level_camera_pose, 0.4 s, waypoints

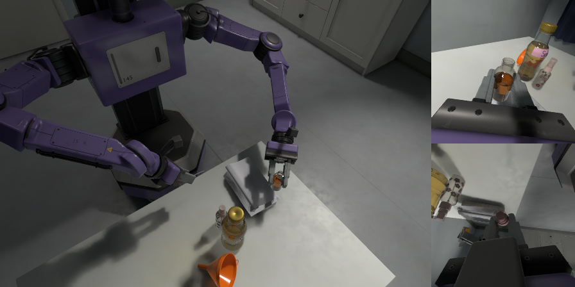R -85 716 433, 53 81 25, -68 22 70, 22. L 189 721 416, -19 25 -95, -98 0 20, 32. Camera 845, 0 79 62, 100 0 0
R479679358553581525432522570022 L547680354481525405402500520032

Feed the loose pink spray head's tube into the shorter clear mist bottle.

R467667364540591510418531548000 L519680357467525409406500534022
